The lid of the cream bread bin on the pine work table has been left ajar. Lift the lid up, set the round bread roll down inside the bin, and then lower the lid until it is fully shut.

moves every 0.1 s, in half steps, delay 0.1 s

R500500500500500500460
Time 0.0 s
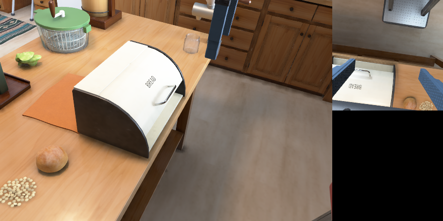C539 R539573404500600500464500407128e614488332

R499506504500502500460
R499516513498504501460
R496532524493514506500
R495548535489530511460
R491562544484546517460
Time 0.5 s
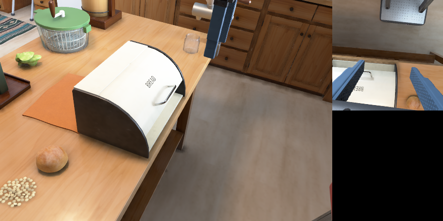C539 R538580409495600496453494412073e611488337

R489570549481556520463
R487570551479558520500
R486572554479560522500
R486570554479560522500
R486570554479560522500
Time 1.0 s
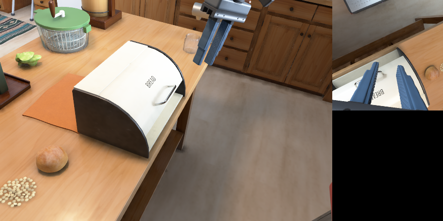C539 R534597421474595485421470446036e607491348

R486572556479560522500
R487570558481560522500
R489568557481560522500
R487568558479560522500
R486570556481554520500
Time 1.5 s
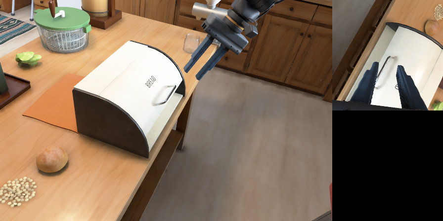C539 R531618438445583490416446508036e604497367

R483570550485542514500
R483558536492526508500
R482540517
R487522506
hold
